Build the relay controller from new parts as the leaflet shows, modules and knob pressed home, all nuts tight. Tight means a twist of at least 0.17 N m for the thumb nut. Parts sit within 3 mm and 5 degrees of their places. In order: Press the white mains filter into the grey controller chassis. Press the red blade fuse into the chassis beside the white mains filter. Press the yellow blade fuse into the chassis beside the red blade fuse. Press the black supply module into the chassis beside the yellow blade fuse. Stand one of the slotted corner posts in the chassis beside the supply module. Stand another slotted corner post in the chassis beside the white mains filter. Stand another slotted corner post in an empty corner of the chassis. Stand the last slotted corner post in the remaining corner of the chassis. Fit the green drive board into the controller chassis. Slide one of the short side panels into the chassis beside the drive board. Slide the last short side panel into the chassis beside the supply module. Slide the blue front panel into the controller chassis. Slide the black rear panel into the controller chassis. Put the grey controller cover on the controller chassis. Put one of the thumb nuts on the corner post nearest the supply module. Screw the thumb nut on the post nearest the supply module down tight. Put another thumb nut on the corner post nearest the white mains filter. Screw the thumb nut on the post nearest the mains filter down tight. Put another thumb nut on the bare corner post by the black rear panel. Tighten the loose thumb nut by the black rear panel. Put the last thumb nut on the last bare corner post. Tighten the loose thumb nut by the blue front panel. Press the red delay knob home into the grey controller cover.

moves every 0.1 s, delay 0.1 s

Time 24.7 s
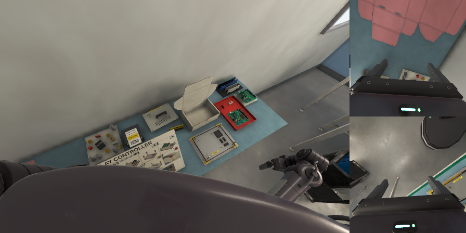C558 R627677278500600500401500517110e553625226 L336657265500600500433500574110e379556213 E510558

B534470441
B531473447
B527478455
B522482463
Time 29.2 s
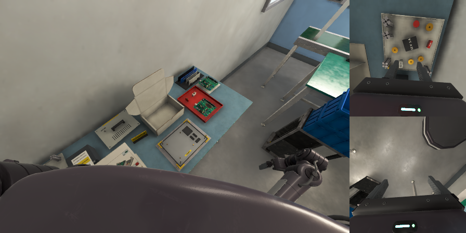C558 R627677279500600500401500517110e554625227 L342662267500600500431500572035e380559214 E510558

L516511503500499500500
L515511502
L514510502500499500500e502507498
L513509502e502509499
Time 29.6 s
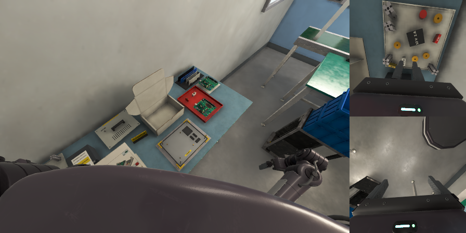C558 R627677279500600500401500517110e554626227 L349667269500600500430500571025e380561213 E510558

L511508501500499500500e502505498
L509506502
L506505500500499500500
L504505500
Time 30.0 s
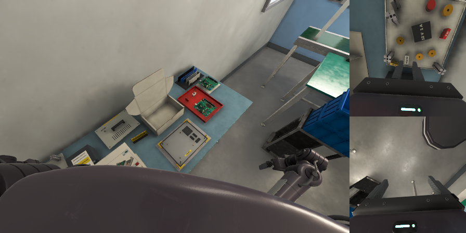C558 R627677279500600500401500517110e554625227 L353671270500600500429500570025e380563213 E510558

L502504499
L501502500
L501500499500499500500
hold
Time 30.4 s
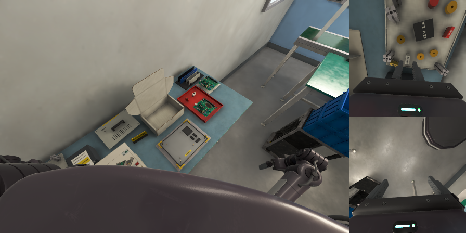C558 R627677279500600500401500517110e554625227 L353673270500600500428500570025e380564214 E510558

hold
hold
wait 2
L502499498
hold
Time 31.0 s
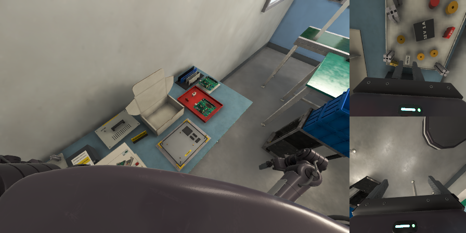C558 R627677279500600500401500517110e554625227 L354673270500600500428500569025e380563214 E510558

hold
hold
L501503500501501500500
L501509500
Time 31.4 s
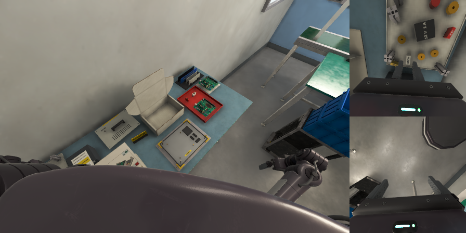C558 R627677279500600500401500517110e554625227 L354673270500600500428500570025e380564214 E510558

L501516499500501500500
L500521499
L500518500
L501511499
